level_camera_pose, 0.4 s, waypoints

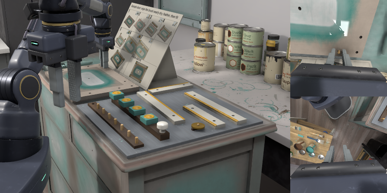R -141 243 658, -1 100 0, 62 1 78, 26. L -173 441 1581, 0 100 0, -46 0 89, 20. Base. Camera 480, 0 35 94, 100 1 0
R465561415499600500562501578026 L457610645500600500454500589020 B500500500

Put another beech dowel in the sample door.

R465561414499600500562500578026 L457600635
